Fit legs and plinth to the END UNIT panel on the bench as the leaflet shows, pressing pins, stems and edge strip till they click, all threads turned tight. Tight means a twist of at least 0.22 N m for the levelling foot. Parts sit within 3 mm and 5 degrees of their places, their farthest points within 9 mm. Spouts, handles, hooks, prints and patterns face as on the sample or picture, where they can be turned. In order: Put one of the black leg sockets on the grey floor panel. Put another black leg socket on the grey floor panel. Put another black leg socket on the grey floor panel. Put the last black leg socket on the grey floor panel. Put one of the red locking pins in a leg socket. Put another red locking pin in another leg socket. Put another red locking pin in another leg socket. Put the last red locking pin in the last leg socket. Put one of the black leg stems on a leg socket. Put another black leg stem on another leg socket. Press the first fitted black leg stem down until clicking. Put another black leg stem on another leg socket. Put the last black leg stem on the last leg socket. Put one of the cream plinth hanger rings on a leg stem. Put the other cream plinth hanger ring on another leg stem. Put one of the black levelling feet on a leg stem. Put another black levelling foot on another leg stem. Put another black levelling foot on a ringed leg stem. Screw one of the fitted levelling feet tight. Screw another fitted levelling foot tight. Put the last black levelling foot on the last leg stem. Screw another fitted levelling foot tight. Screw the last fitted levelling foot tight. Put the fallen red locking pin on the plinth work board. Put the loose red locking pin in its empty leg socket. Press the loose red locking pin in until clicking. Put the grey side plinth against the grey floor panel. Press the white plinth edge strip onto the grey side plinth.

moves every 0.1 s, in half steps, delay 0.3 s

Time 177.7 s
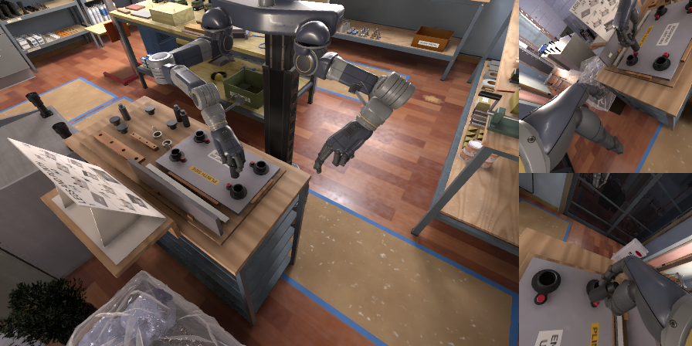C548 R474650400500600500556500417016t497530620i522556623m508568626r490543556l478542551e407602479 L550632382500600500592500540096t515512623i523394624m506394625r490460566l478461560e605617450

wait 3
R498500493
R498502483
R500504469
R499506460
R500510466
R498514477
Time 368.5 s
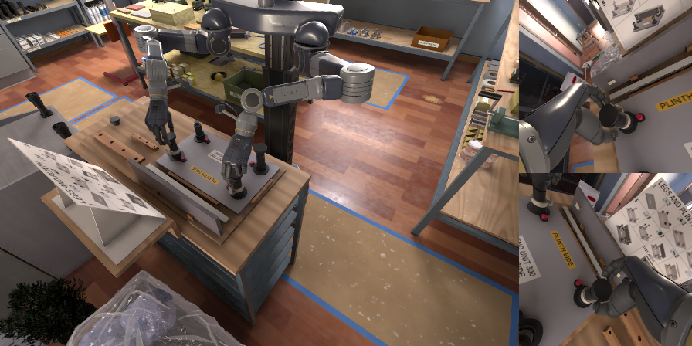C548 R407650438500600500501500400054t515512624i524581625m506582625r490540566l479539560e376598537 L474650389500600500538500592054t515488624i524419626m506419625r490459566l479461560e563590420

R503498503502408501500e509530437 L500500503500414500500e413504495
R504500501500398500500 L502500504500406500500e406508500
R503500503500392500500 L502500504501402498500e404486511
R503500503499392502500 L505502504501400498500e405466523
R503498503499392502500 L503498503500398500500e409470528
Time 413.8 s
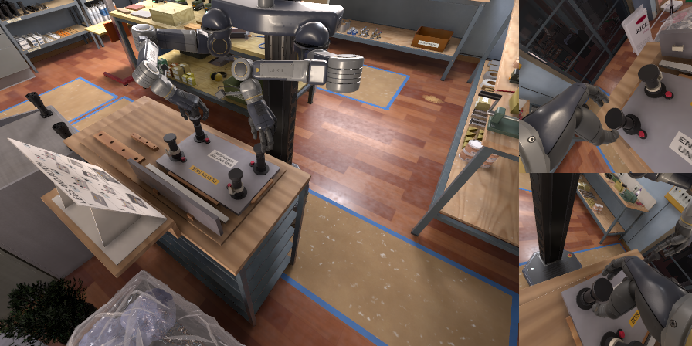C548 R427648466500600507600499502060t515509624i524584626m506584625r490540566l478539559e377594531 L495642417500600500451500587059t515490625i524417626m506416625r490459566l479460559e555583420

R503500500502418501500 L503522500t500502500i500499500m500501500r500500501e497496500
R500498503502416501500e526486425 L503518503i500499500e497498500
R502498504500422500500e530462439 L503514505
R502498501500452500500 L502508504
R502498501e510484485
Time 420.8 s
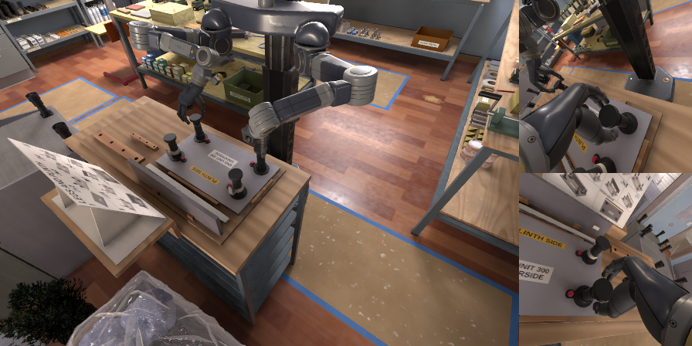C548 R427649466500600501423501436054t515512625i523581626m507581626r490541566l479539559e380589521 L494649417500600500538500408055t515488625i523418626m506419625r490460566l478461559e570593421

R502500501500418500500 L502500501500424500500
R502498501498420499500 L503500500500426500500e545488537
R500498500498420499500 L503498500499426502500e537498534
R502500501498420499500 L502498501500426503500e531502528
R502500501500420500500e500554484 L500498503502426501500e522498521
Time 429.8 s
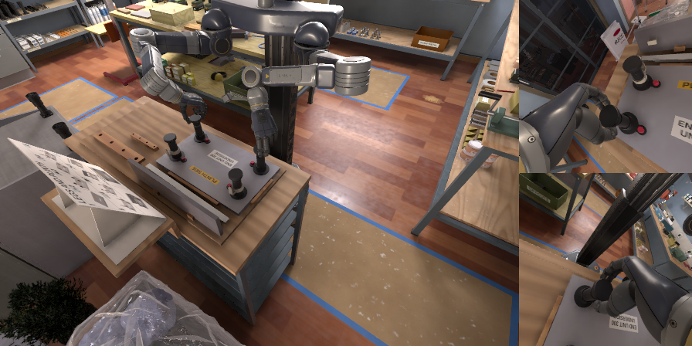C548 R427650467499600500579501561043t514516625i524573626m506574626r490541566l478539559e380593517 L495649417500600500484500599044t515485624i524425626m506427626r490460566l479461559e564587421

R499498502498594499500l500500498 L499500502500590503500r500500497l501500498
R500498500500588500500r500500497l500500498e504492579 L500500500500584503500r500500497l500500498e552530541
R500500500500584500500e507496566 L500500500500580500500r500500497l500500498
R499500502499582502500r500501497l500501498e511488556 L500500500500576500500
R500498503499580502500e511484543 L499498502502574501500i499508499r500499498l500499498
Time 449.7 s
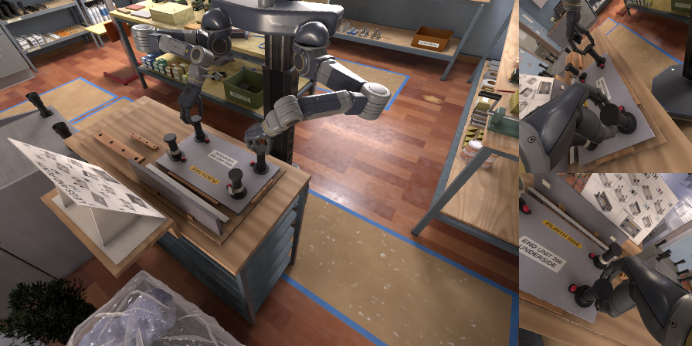C548 R427651466500600500440500420041t514518624i524573625m507574625r490543556l478542551e377594530 L494651417500600500583500445040t517482624i523425626m506428625r490457556l478458551e584612428

R502500501500516500500e505492475
hold
R500500503500504500500
hold
Lt491482495i501513497m501506499
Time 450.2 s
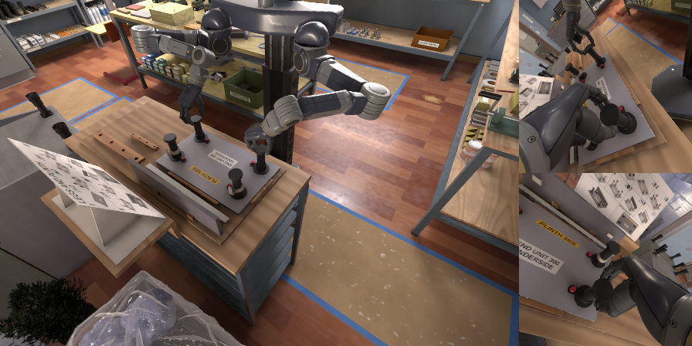C548 R427651466500600500434500425041t515518624i524573625m507574625r490543556l478542551e377593527 L494651417500600500583500445040t517481624i523425626m506428625r490457556l478458551e584612428

R502500501500508500500
R502500501500522500500
R500500503500524500500
R500500503500514500500t509520496i498492498
hold
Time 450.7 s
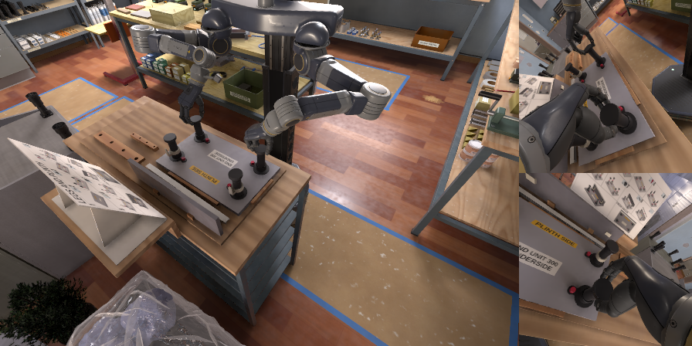C548 R427651466500600499430500428041t514518624i524573625m507574625r490543556l478542551e378593526 L494651417500600500583500445040t517481624i524425626m506428625r490457556l478458551e584612428

Lt500485497i499513498
hold
R502500501502506501500t511520496e503492490 L503500503498520499500
R502500501502514501500e505482481 L503500503498550499500t502485498
R502498501500514500500 L505500504500552500500
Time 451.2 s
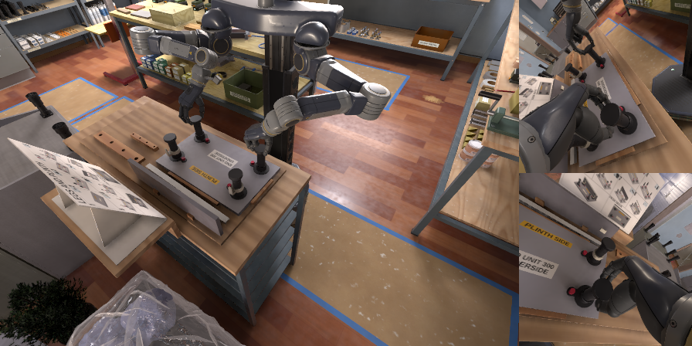C548 R427651466500600499425500434041t513518624i525573625m506574625r490543556l478542551e379593521 L494651417500600500583500444037t510479623i525425626m507429625r490457556l478458551e584612428

L506502502501528498500t503488498i498515497
Lt503488498m500502500
Lt502488497i499516497
hold
hold
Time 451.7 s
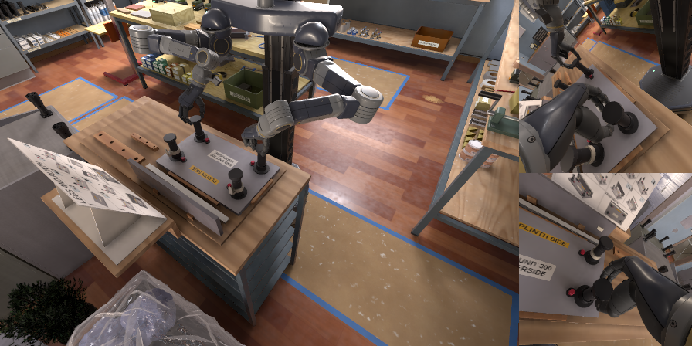C548 R427651466500600500421500438040t513518624i525573625m506574625r490543556l478542551e380591519 L493650417500600500565500424033t511477624i524424626m507432624r490457556l478458551e577612424

Lt503488497i500515497m499501499
R502500501500504500500
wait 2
L507502504498526499500t504488498i499514497m500501500
L507502504498546499500
L506504502501534498500i499516497
L507504501501514498500
R504498501 Lt500490498m500503499
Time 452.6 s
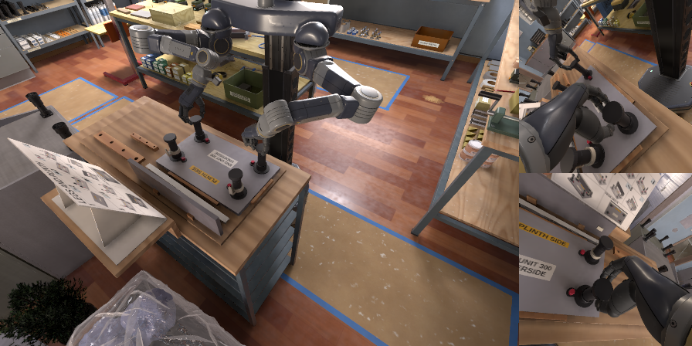C548 R427651466500600500421500439040t513518624i525573625m506574625r490543556l478542551e380591519 L493650417500600499559500419034t514477623i524424626m506432624r490457556l478458551e575612423

Rt512521496i497491498 Lt500487497i499516497m500505498
hold
L503504500498506499500
L504504501498518499500e481494492
L504504501498526499500
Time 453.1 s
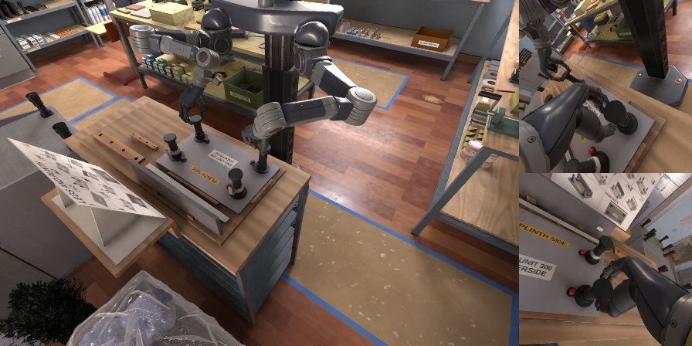C548 R427651466500600500421500439040t513518624i525573625m506574625r490543556l478542551e380591519 L494650418500600500546500411030t515476624i524426625m506435623r490457556l478458551e572612422

L506504499500518500500
Lt503487497i499513497m500502500
Lt504487497
hold
L504504501498508499500
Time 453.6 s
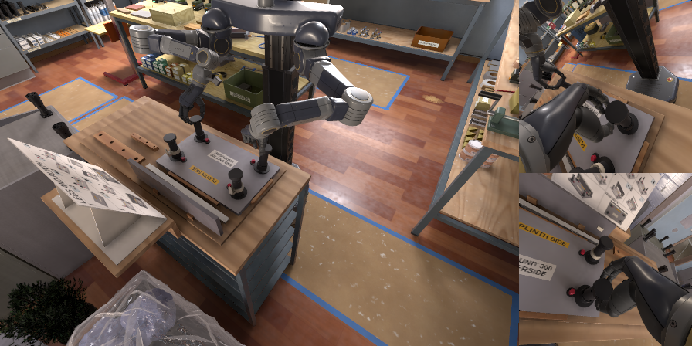C548 R427651466500600500421500439040t514518624i524573625m506574625r490543556l478542551e380591519 L494650418500600500534500406025t513474623i524430625m506438622r490457556l478458551e568611420

L504504501498532499500e471480488
L503504500498544499500e460464485
L500502500500528500500t502489497i499508499m500502500
L502500501500510500500t500494499m500503500
Lt498508504i501496503m500499503r500503510l501503509
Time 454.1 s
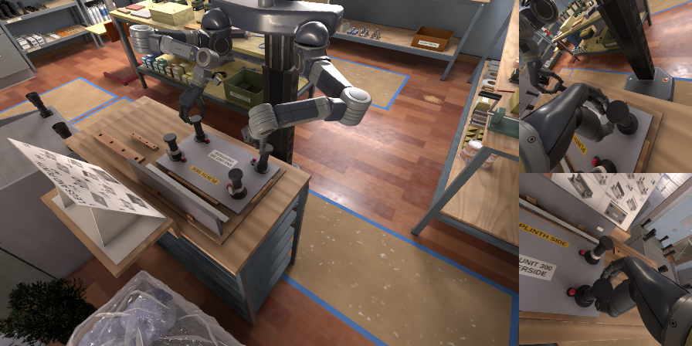C548 R427651466500600500421500439040t514518624i524573625m506574625r490543556l478542551e380591519 L494650418500600500523500403016t515468622i524436624m506440622r490457556l478458551e566609419

Lt498508505i501497503m500499503
Lt499505504i501499502m500501503
Lt500498501i500504500m500504500
R502500501500500500500 Lt500494500i500506500m500505500
Lt500494500i500505500m500505500
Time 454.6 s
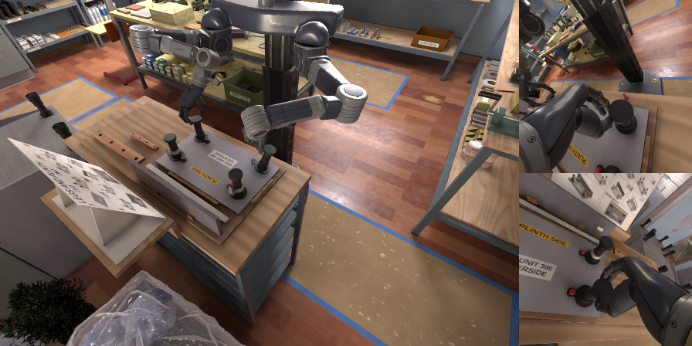C548 R427651466500600500421500439040t514518624i524573625m506574625r490543556l478542551e380591518 L494651418500600500510500400011t515465623i524440625m506440625r490460564l479461557e563607418

Lt500495500i500505500m500505500
Lt500495500i500505500m500505500
Lt501493497i499505498m500504498r500500499
Lt501487495i498507497m500506497r500500497l500500498
Lt502486494i498507497m500507496l501500497
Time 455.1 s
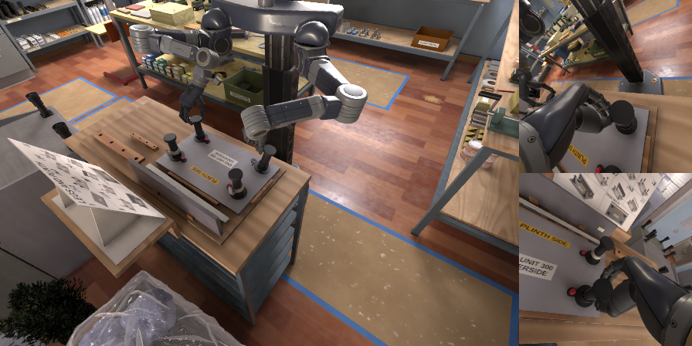C548 R428651466500600500422500438040t514518624i524573625m506574625r490543556l478542551e380591519 L494651418501600500510500401000t515460625i524446626m506447625r490460566l479461559e563607418

Lt502485495i498508498r500500497
Lt502484494i498508497m499507496r500500497l501499497
Lt502483493i497509496m499508496r500500497
Lr500500497l500500498
Lr500499497l500500498
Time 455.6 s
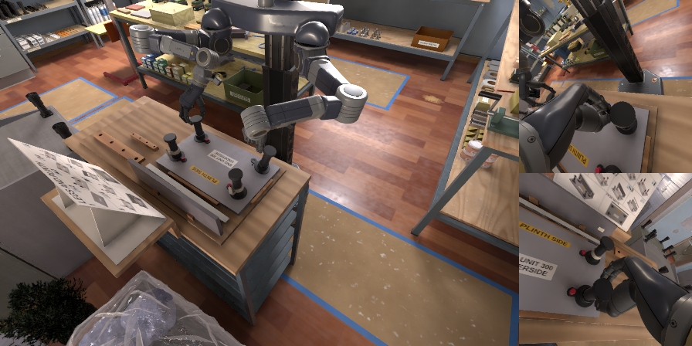C548 R428651466500600500422500438040t514518624i524573625m506574625r490543556l478542551e380591519 L494651418501600500510500401000t515456623i524450625m507449625r490460563l479461557e563607418

Rt510517497i498492499m499491497 Lt501491497i498505498m499505498l500500498
R500498503500500500500t504507499i499497499m500496499 Lt501499499i500501500m499501500r500499497l500499498
R500498503500498500500t500499500i500501500m500501500 Lm499500500r500499499l500499499
Rt500498500i500502500m500502500 Lt501497498m500501499r500499501l500499500
R500500503500500500500t500498500i500503500m500503500 Lt501489496i498506497m500505497l500500501
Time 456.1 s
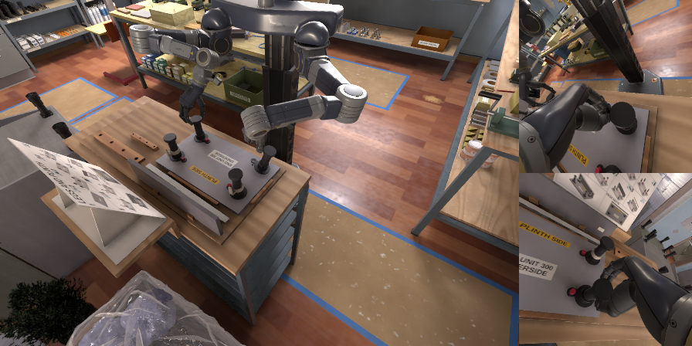C548 R428651466500600500422500438041t514518624i524573625m506574625r490543556l478542551e380591519 L494651418501600500510500401000t515455624i524450625m507449625r490459558l479461553e563607418

R502500501t501497500i500504500m500504500 Lt502482493i497509496m500509495r499499500l500499500
Rt501495500i500507500m500506500r500499504l500499503 Lm499508496r499499499
Lr500499498l500499499
Ri499503500r500498507l501498506
Ll500500499
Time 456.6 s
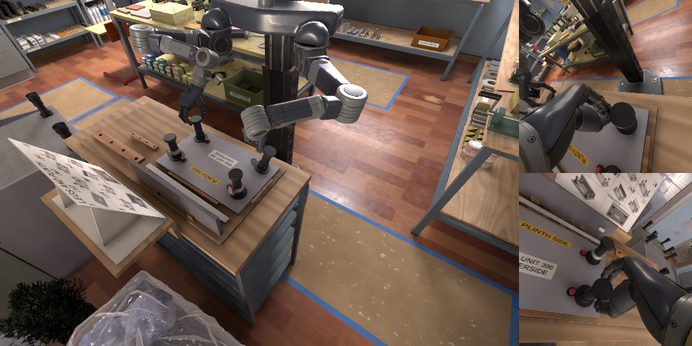C548 R427651466500600500423500436048t514515624i524577625m506578625r490543556l478542551e380591520 L494651418501600500510500401000t515455623i524450625m507450625r490458558l478459553e563607418

Rr500501503l500500503 Lr500499499
Rt500504500i500497500m500498500r500500503l500500503
R499498502t500506500i500495500m500495500r500499503
Ri500495500
R499498502t500504500i500495500m500495500
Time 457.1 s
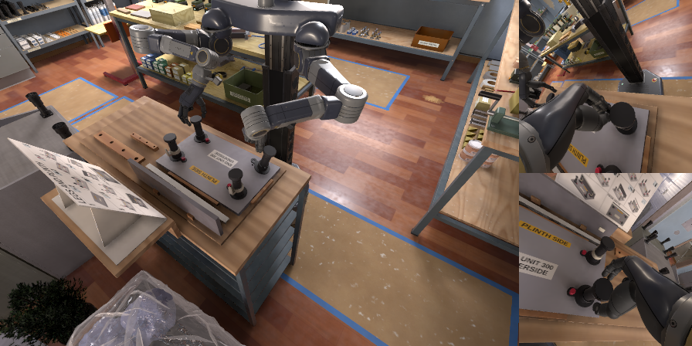C548 R427651466500600500423500437056t515511624i523582625m506582625r490541563l478540558e380591519 L494651418501600500510500401000t515454623i524449625m505450624r490457556l478459551e563607418

R499500502t500504500i500495500m500495500 Lt501492497i499506498m500504498r499499498l500499498
Rt500504500i500495500m500495500 Lt500501500i500501500m501500500
Rt500499500i500501500m500495500 Lm500500501r500501501l501500501
R500500503499508502500t501506499i500498499m500499499r500500499 Lm500501500r500502503l501501503
R500500503499518502500t501514498i499495499m500496498r500500497l501500498e509484476 Lt500498499m500501499r500502504l501502504
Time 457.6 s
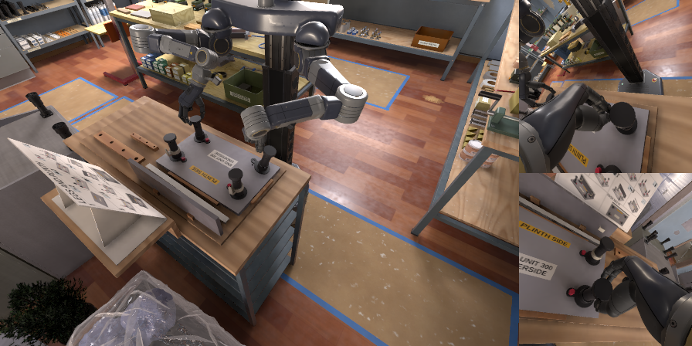C548 R427651466500600500423500437044t515516625i524575625m506575625r490540566l478539560e379591520 L494651418500600500510500401000t515455623i525449626m505450625r490456555l478458550e563607418

R502498501500522500500t502521496i499491499m500493498e513470475 Lt500493497i499504498m500503498r500501503
R502498501500522500500m500492498r500500497l501500497e516474474 Lt501486495i498508497m499506497
R500498503500516500500i499490499m500490498r500500497 Lt502483493i497509496m499508496r500499499l500499499
Rt506519497i499490498r500500497l501500498 Lt502484494m500508496r500499498
Rt507519497r500500497l500500498 Lr500499497l500499498
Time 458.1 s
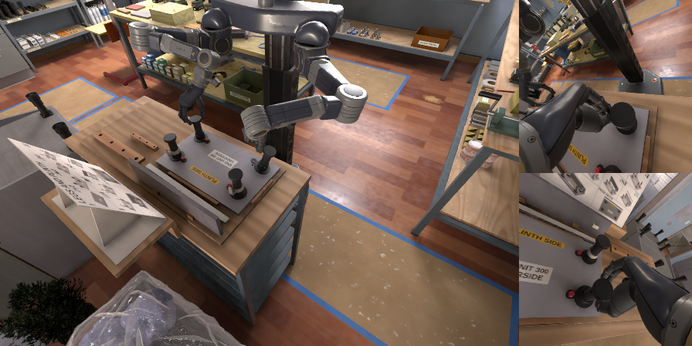C548 R427651466500600499415500447041t512518624i524574625m506575625r490540564l479539558e381588516 L494651417501600500510500401000t515456623i524449625m506449625r490458559l478460554e563607418

Rt508519496m499490497r500500497l500500498
hold
Rt508520496r500501498l500501498
Lt501492497i498506498m499504498r500499498l500499498
R500500503 Lt500501500i499502500m499500500
Rt509520496i498491498r500501498l500501498 Li499502499r500500501l501500501
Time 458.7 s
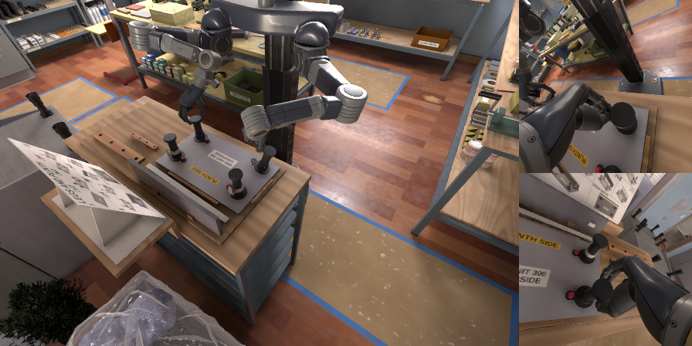C548 R427651466500600500413500451041t512518624i525573625m506574625r490540559l479540554e382586514 L494651417500600500510500401000t515453623i524449625m506450625r490457556l478459551e563607418

Li500502499r500501503l501501503
Lt501495498i499504498m500502499r500502504l501502504
Rt510520496r499502499 Lt502487494i498506497m500505497l501501502
Lt502485494i498506497m500506497r499500500
R500498503500510500500e508486491 Lt502483494i497507497m500507496r500499498l500499499
R500498503500520500500e511482481 Ll500499498
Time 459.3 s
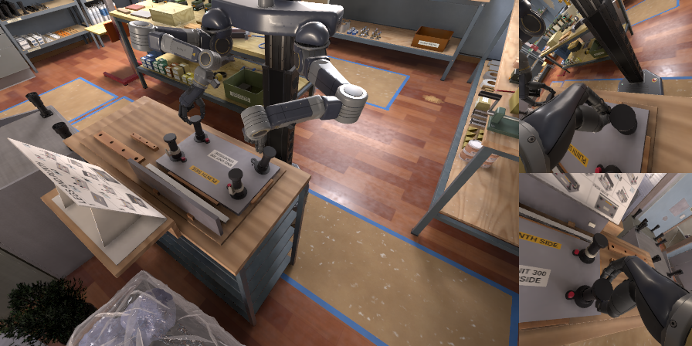C548 R427651466500600500413500450041t512517624i524573625m506574625r490541556l478541551e382586514 L494651417500600500510500401000t515456624i524451625m505450625r490458558l478459553e563607418

R500500500500516500500 Lt502487495i498505497m501505497
R499500502500508500500t511520496 Lt503489496i499505498
R500498503 Lm501505498
Rt513521496 Lt502492497i500503499m500504499
Lt500499499i501499500m499500500r500500499
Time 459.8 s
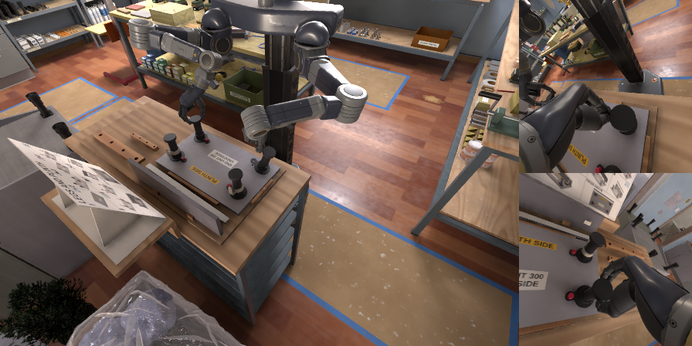C548 R427651466500600500410500457041t511518624i525573625m506574625r490543556l478541551e384584512 L494651417500600500510500401000t514455624i523452625m505450624r490457557l478459552e563607418

R500500503500506500500 Lt500501499i501498500m499499500r500501502l501501502
R500500503500514500500e510486488 Lr500502505l501502504
R502498501500520500500 Lt500498499r500501505l501501505
Lt500497499i500499500m500501500l500500502
R500500500500506500500t513520496i497489498 Lr499500500
Lr500500499l500500499
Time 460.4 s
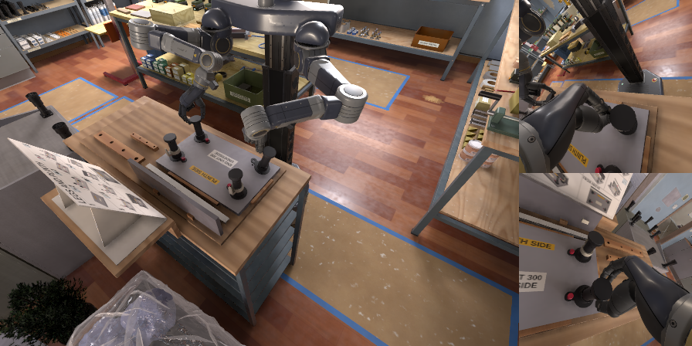C548 R427651467500600500408500461041t512518624i525573625m506573625r490543556l478541551e385583511 L494651418501600500510500401000t515457623i524451625m505449625r490459559l479460554e563607418

Lr500500499
Rt507514498i498493499m500495499 Lt500498499i501498500
R500500503500500500500t499503500i500499500m500499500
R500500503500498500500t497499500i500501500m500501500
R500500503500498500500t498498500i500503500m500502500 Lt499498499
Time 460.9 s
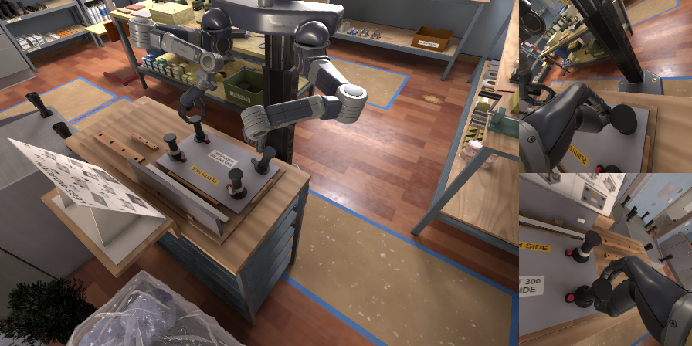C548 R427651466500600500406500466041t515517624i525573625m506573625r490543556l478541551e385582510 L494651417500600500510500401000t514457623i524451625m505450625r490459561l478460555e563607418

Rt499497500i500504500m500504500
Rt500496500i500506500m500506500r500500501l500500501
R502498501t501495500i500506500m500506500r500498504l500500503
Rt502498500i499504500r500499503l500499503
Ri499502500m500502500r500498506l501498505 Lm499500500
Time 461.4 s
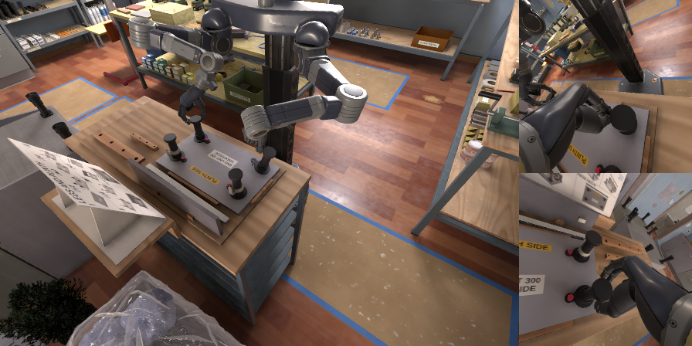C548 R427651466500600500407500464048t513514624i525577625m506577625r490543556l478541551e385583510 L494651417500600500510500401000t514457623i524452625m505450625r490459561l478460555e563607418

Rl501499503
Rr500500504l500500503
R500496503r500500502l500500502 Lt500498499
R500484503r500500502e497506503
R503472500500498500500r500500502l501500501e496506505 Lm501500500
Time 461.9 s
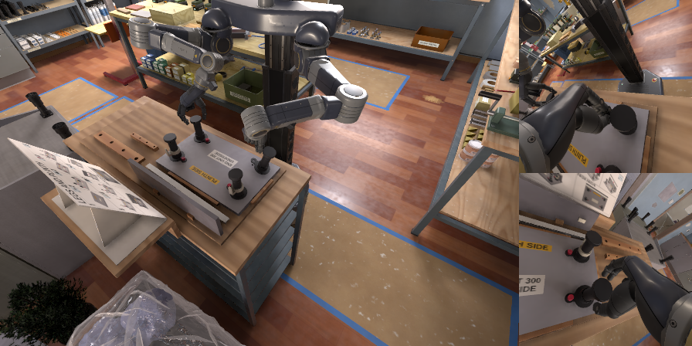C548 R427651466500600500406500465056t514511624i524582625m506582625r490540563l478540557e385583510 L494651417500600500510500401000t514457623i524452625m504450625r490459561l478460555e563607418

R505470497500496500500r500500502l501500501e496508502
R509474492500490500500e501504498
R516486484500484500500l500499501
R521494478500480500500
R523498475500484500500e513486482
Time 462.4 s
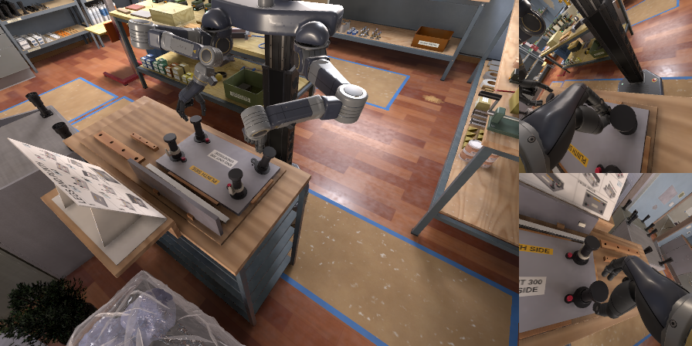C548 R428645466500600500407500462056t515511624i524582625m506582625r490540566l479540559e385583511 L494651418500600500510500401000t514457623i524452625m505450625r490459561l478460555e563607418

R522500474500486500500e515484482
R521500478499480502500e506494490 Li501497501
R519498480497474500500l501500500e503502497
R522500477498468499500e500504500
R526500469500464500500
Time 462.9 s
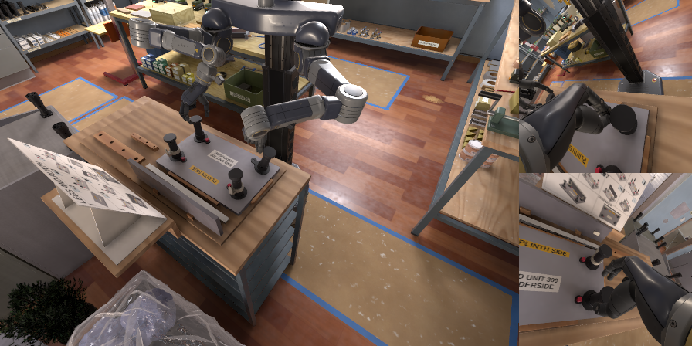C548 R433644459500600500415500448056t515511624i524582625m506582625r490540566l478539560e387581507 L494651417500600500510500401000t514457623i524452625m505450625r490459561l478460555e563607418

R529500465500464500500e499522489 Lt500494498i500501499m500502498
R534502463500462500500e499528486 Lt501487495i498505497m500506496r500500499l500499499
R535502461500462500500e500520487 Lt502483494i498507497m499508496r500499497l500499498
R535500461498464499500e502514488 Li498505497m500508496
R534502463498464499500e503512490 Li498505497r500499497l501499498
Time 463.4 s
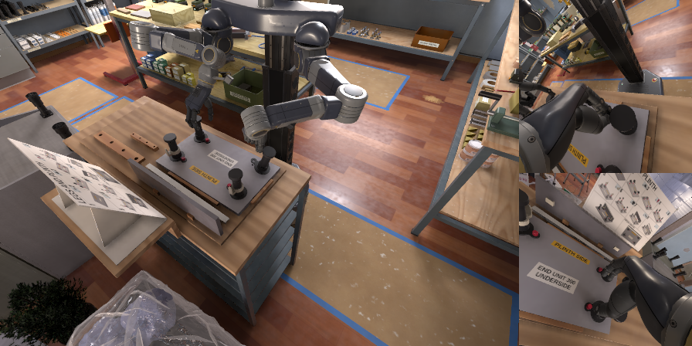C548 R440645450499600500436500423056t515511624i524582625m506582625r490540566l479539560e387583505 L494651418500600500510500401000t514456622i525451625m505450625r490459561l478460555e563607418

R530502468498466499500 Ll500499498
R523500475500474500500 Lt502488495i498503498m500506497
R517498483500482500500 Lt502489496
R511500491498490499500 Li498502498m500505497
R505500497498494499500 Lt501496499i500499500m500502499r499499498l500499498
